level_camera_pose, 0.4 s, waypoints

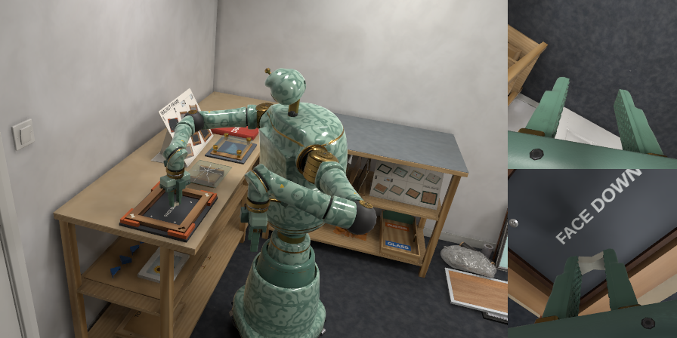R -223 907 1423, 1 100 0, 70 -1 71, 23. L 70 769 1022, -1 100 -1, 12 -1 -99, 46. Base. Camera 978, 4 46 89, 100 -9 0
R444727606501600500570499571023 L518692506499600499512499401046 B500500500

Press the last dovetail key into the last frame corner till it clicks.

R453728581500600500585500552000 L518692506499600499512500401046
